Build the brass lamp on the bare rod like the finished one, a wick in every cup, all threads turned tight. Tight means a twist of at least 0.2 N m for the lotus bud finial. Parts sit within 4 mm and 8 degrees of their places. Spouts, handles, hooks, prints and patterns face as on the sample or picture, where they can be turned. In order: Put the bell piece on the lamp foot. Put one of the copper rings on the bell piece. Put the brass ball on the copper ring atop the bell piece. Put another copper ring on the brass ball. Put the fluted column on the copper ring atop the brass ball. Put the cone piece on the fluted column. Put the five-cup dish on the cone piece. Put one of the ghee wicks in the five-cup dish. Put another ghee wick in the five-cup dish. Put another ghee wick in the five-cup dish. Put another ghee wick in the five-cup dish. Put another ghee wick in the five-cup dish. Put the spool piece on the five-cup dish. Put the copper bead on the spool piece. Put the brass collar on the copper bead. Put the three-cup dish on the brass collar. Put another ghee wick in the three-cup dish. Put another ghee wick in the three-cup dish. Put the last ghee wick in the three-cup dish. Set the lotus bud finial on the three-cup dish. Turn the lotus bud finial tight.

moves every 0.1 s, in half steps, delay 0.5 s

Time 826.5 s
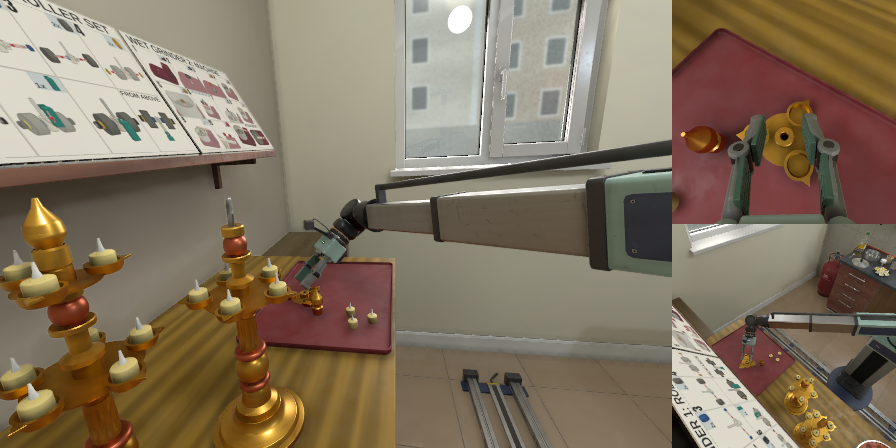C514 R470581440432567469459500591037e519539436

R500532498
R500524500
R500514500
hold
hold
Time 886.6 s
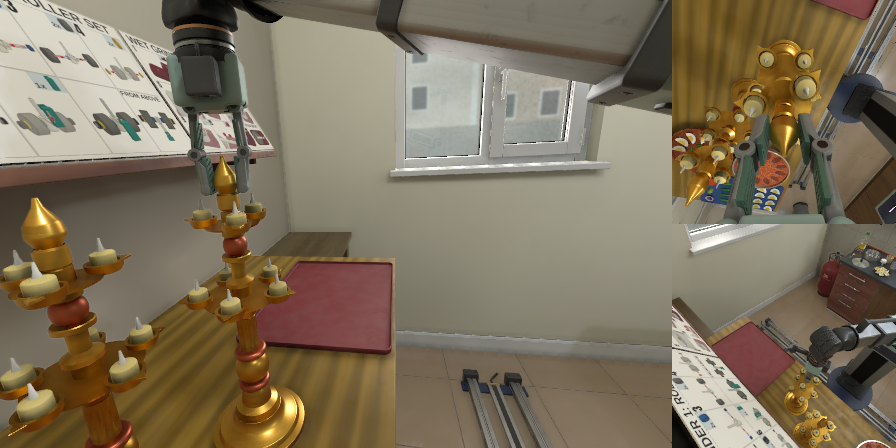C514 R462504345500600500600500493028e482456333

R502500500500554500500
R502500500500552500500
R502500500500556500500
R502500500500580500500
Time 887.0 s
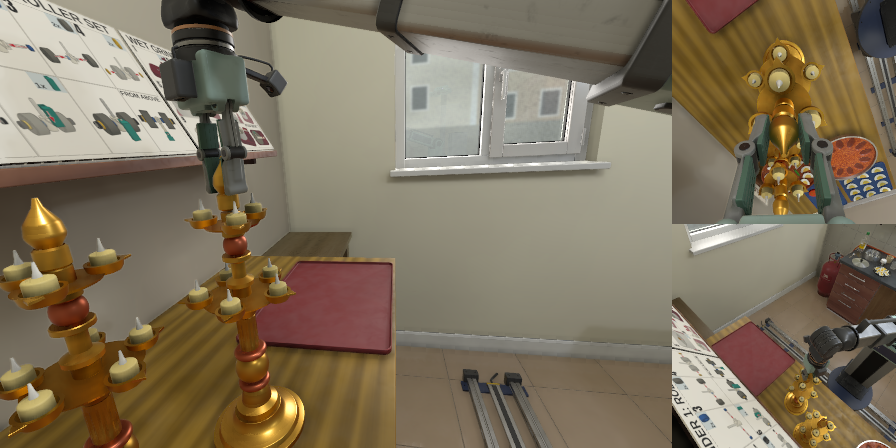C514 R462504345500600500568500427028e482456333

R502500501500610500500
R502500501500632500500
R502500501502644500500
R502500500501648498500
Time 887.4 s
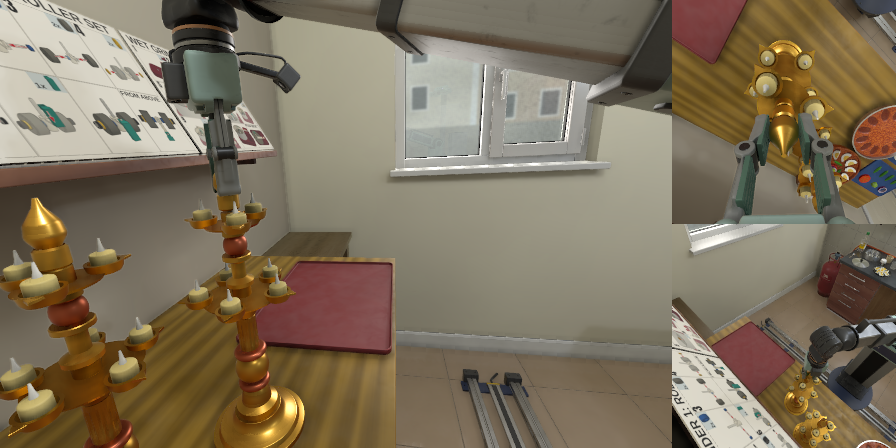C514 R462504345500600500541500409028e482456333

R502500500501650498500
R502500500502650500500
R502500500502650500500
R502500500502650500500
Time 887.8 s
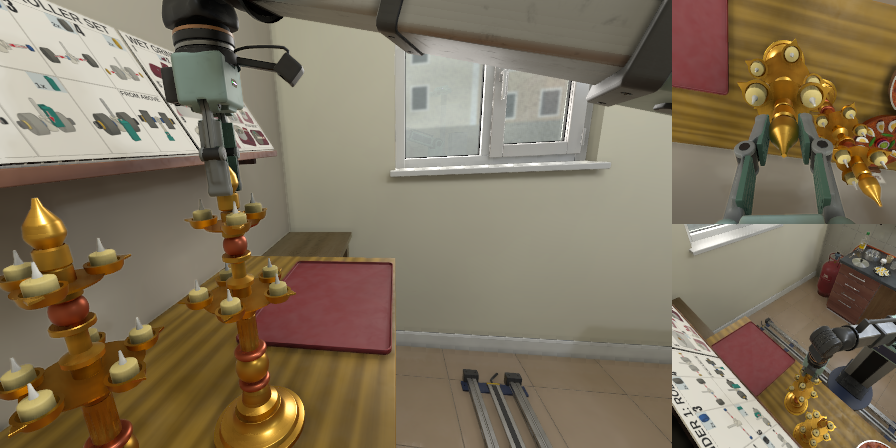C514 R462504345500600500483500401028e482456333

R502500500500650500500
R502500500500650500500
R502500500500648500500
R502500500500648500500
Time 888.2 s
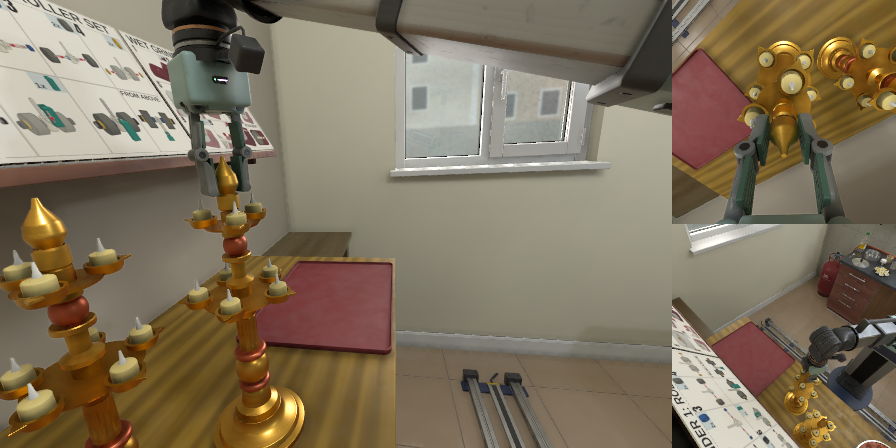C514 R462504345500600500416500446028e482456333

R500500500500650500500
R500500500500650500500
R500500500500650500500
R500500500500650500500
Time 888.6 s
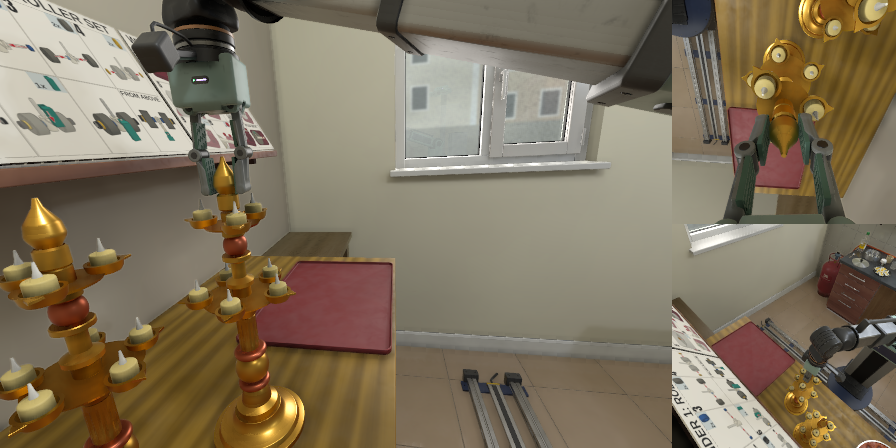C514 R462504345500600500403500526028e482456333

R500500500500642500500
R500500500500604500500
hold
hold
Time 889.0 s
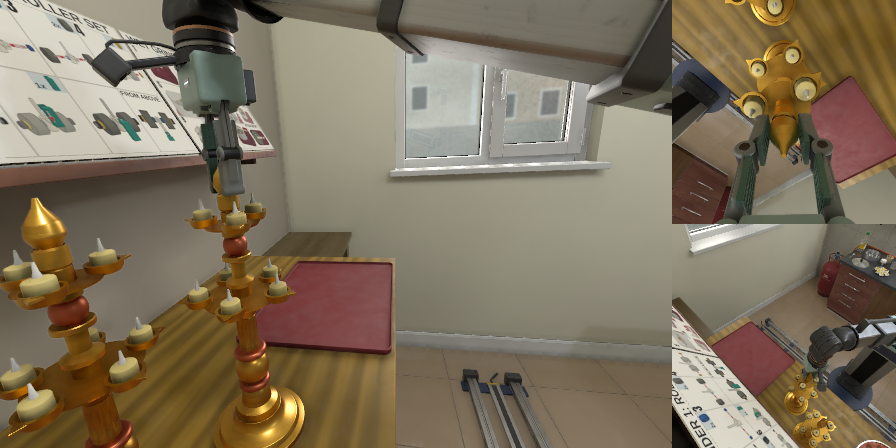C514 R462504345500600500454500589028e482456333

hold
hold
hold
R500500500500454500510
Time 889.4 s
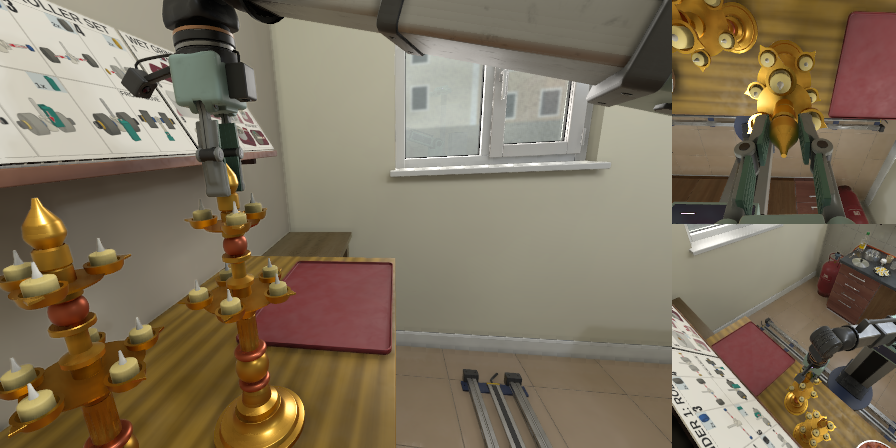C514 R462504345500600500523500597028e482456333

R500500500500408500508
R500500500500372500500
R500500500500358500500
R500500500500354500500
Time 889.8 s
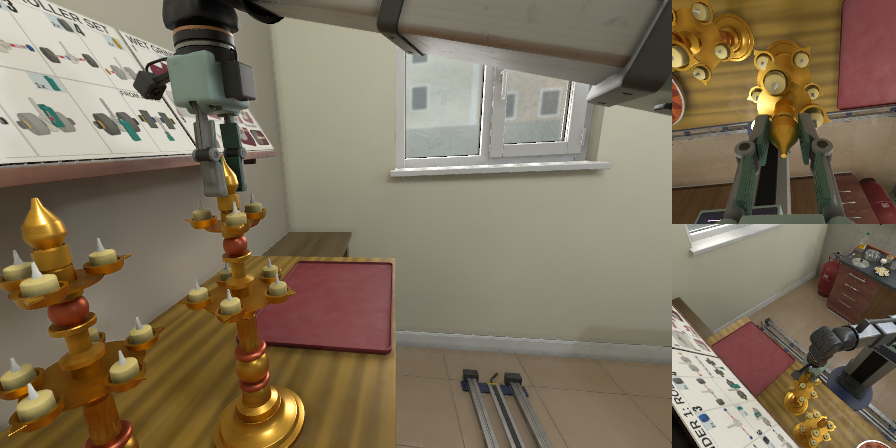C514 R462504345500600500528500596028e482456333

R500500500500350500500
R500500500500350500500
R500500500500350500500
R500500500500350500500
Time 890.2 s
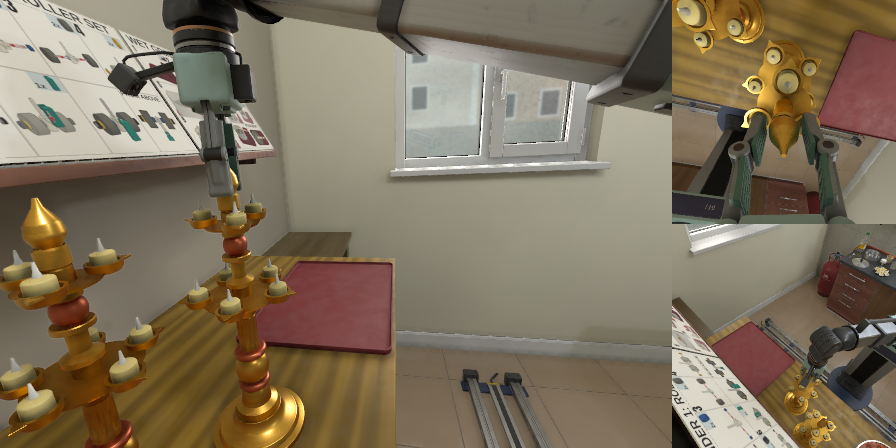C514 R462504345500600500471500596037e482456333

R500500500500350498500
R500500500500352498500
R500500500500352500500
R500500500498350500500
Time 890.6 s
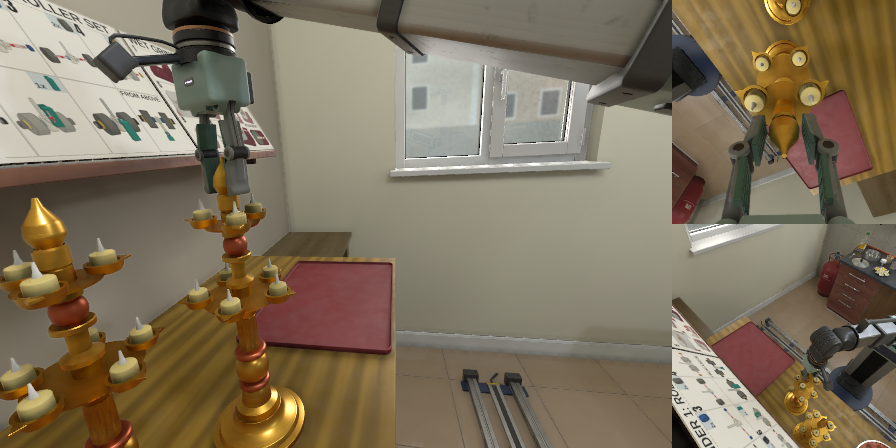C514 R462504345500600500410500543037e482456333

R500500500498350500500
R500500500500350500500
R500500500500350500500
R500500500500350500500
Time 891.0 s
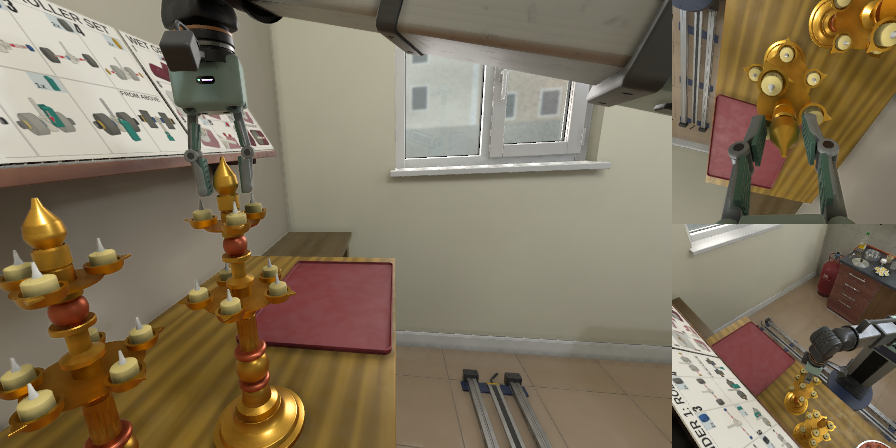C514 R462504345500600500407500463037e482456333

R500500500500350500500
R500500500500352500500
R500500500500352500500
R500500500500352500500
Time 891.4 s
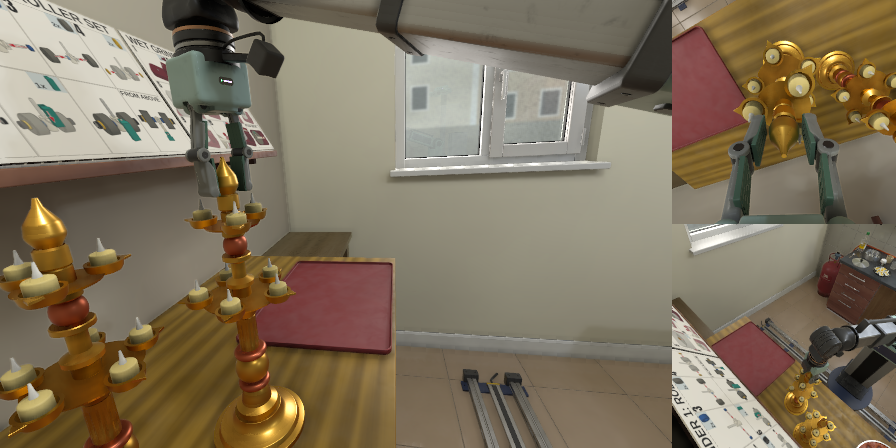C514 R462504345500600500465500406037e482456333

R500500500500350500500
R500500500500350500500
R500500500500350500500
R500500500500350498500
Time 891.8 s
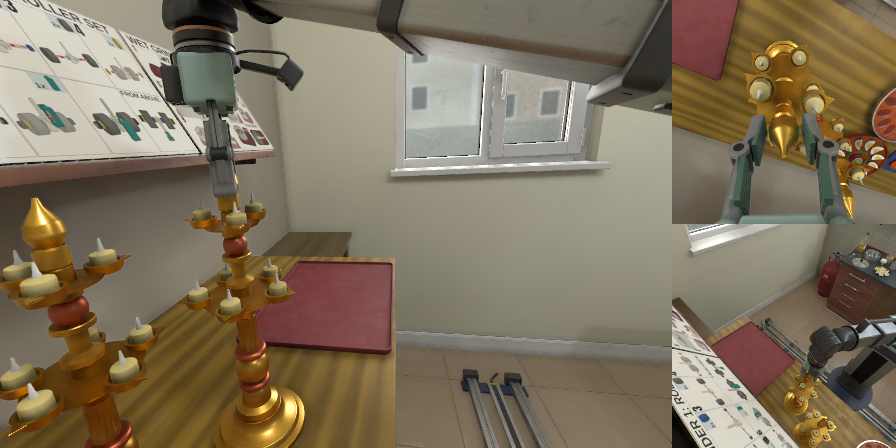C514 R462504345500600500546500411037e482456333

R500500500500350498500
R500500500500350500500
R500500500498358500500
R500500500498398500500
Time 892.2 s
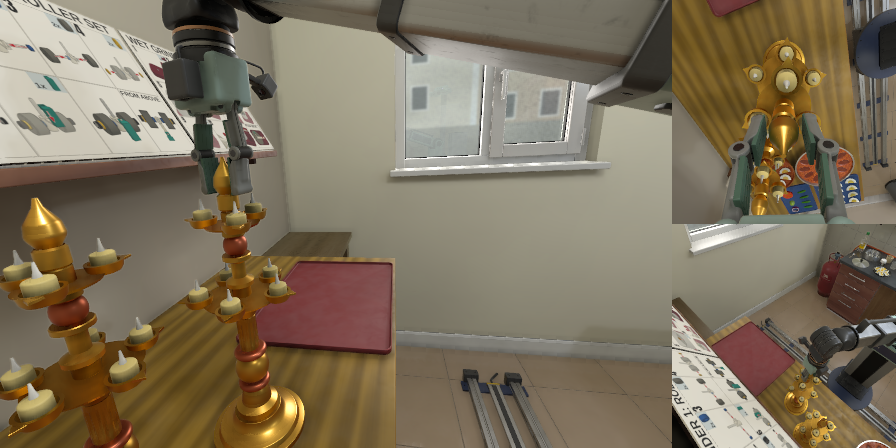C514 R462504345500600500597500474037e482456333

R500500500500442500500
hold
hold
hold
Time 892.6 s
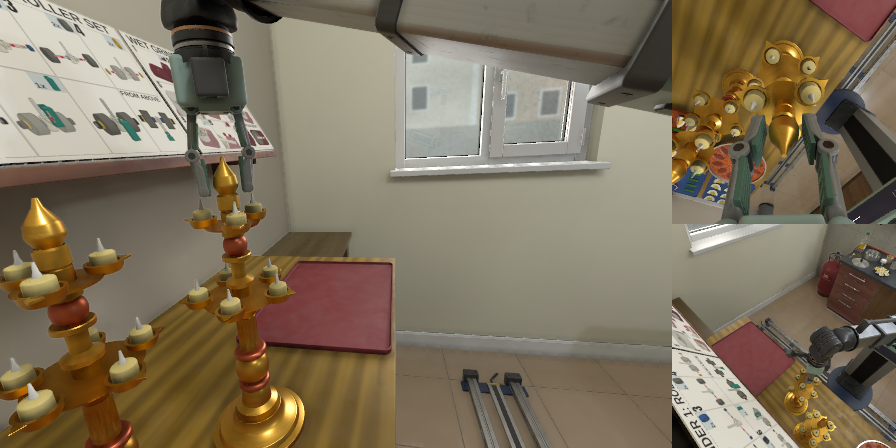C514 R462504345500600500585500553037e482456333

hold
R500500500500546500488
R500500500500592500500
R500500500500630500500
